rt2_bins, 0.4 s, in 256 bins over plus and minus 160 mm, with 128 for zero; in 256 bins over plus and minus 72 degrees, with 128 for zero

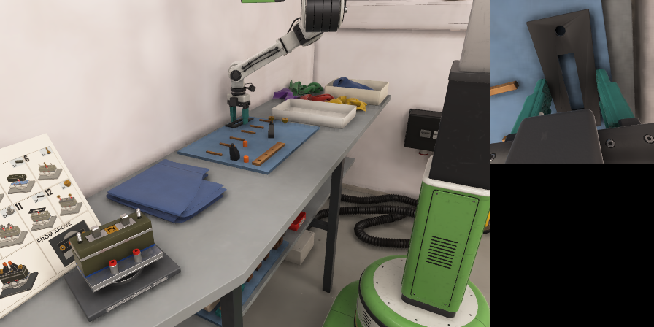R 793 -283 878, 0 0 -100, 100 -8 0, 55. Base. Camera -40 1060 1397, 47 -78 -42, -86 -50 -3

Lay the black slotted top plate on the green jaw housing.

0 124 128 171 128 128 128 131 128 128 128
